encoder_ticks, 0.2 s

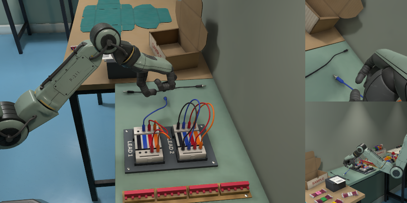R joints -25 12 114 -14 -83 3, 611 201 63, 17 -12 -98, 95 27 13, 6, tips 22 39 129, 24 75 131, 8 53 90, -13 48 79. Torso joints 557. Base. Camera 516 -525 633, 8 77 -64, 100 -9 1
1763,2185,3350,1887,1103,2078,6,22,39,129,24,75,131,8,53,90,-13,48,79,557,0,0,2048

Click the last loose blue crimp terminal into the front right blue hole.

1750,2225,3299,1856,1067,2179,6,22,39,129,24,76,131,8,53,90,-13,49,79,557,0,0,2048
